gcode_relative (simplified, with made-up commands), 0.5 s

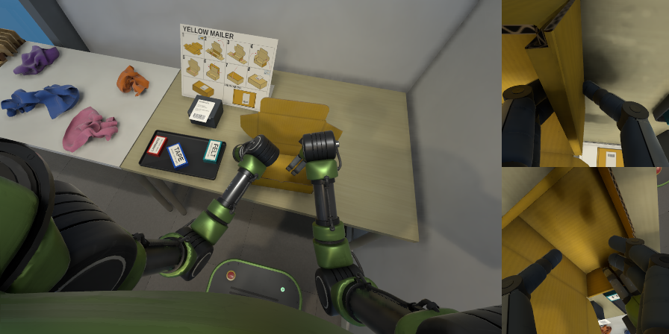R 528 -49 114, 7 24 -97, -91 41 4, 55, tips 0 -37 146, 12 35 147, -12 35 147. L 535 127 27, 31 -5 -95, 5 100 -4, 4, tips 0 3 144, 12 -19 145, -12 -17 145. Base. Camera 97 15 806, 47 12 -87, 24 -97 0

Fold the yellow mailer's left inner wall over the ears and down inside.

T1 G91 G1 X0.0 Y0.0 Z0.0 A0.0 B0.0 C0.0 S54.7
T2 G91 G1 X0.0 Y0.0 Z0.0 A0.0 B0.0 C0.0 S13.1
T2 M100 (thumb) 0.0 17.0 6.4
T2 M100 (index) 0.0 -11.8 2.2
T2 M100 (middle) 0.0 -15.8 4.3
